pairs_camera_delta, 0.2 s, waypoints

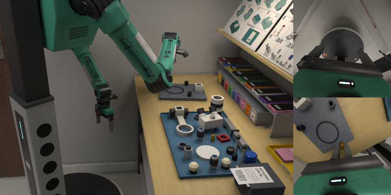R 117 -110 1578, -2 91 42, -34 39 -86, 15. L -234 157 1624, -2 90 43, 68 33 -66, 110. Base. Camera 1494, 2 -90 -43

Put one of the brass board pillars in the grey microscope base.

R: position x=+3 y=-22 z=+61 rotation rx=+0.3 ry=+0.6 rz=-0.1 grip=-15 | L: position x=+0 y=+0 z=+0 | base forward=+0 left=+0 turn_left=+0.0
